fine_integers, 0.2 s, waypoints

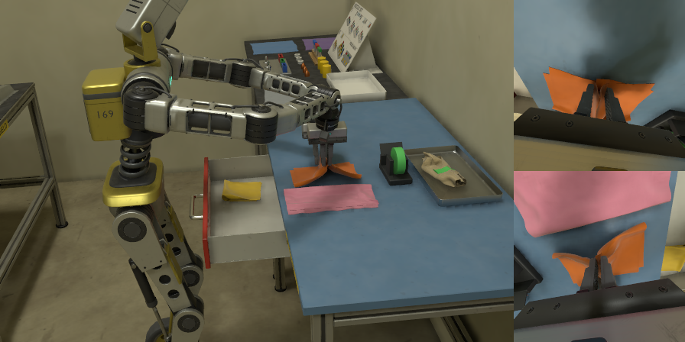R 548 -62 947, 0 12 -99, -100 5 0, 7. L 551 28 907, -1 -34 -94, 100 -4 0, 21. Base. Camera 239 -1640 1713, 6 90 -44, 99 -9 -6
54783,-6180,94714,-21034,22146,1268,707,55121,2844,90661,20770,19947,-3589,2128,0,0,0

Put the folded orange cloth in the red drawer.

54779,-6175,94716,-21035,22146,1267,708,55142,2875,90611,20829,20005,-3486,2128,3,-1,-2
